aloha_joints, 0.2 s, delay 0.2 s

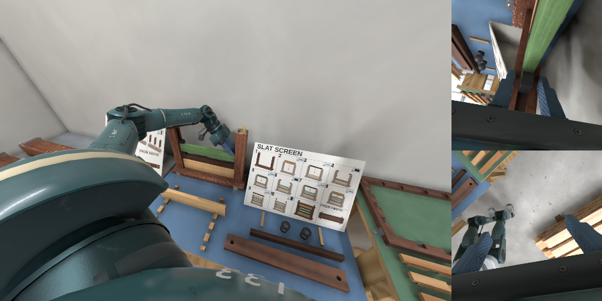R joints -2 119 26 91 -58 110 -166, 349 -443 545, 0 0 -100, 0 -100 0, 110. L joints 78 66 -92 65 -50 65 -80, 534 409 212, 24 -56 -79, 91 40 0, 34. Torso joints 446. Base. Head 42 38. Camera 94 58 647, 59 53 -61, 67 -75 0
[1.354, 1.147, -1.607, 1.138, -0.878, 1.130, -1.401, 0.31, -0.044, 2.081, 0.462, 1.585, -1.018, 1.921, -2.893, 1.00, 0.446, 0.000, 0.000, 0.000, 0.728, 0.660]

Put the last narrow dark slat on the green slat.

[1.433, 1.254, -1.595, 1.269, -0.942, 1.189, -1.313, 0.31, -0.042, 2.080, 0.462, 1.586, -1.018, 1.922, -2.893, 1.00, 0.446, 0.000, 0.000, 0.000, 0.726, 0.660]
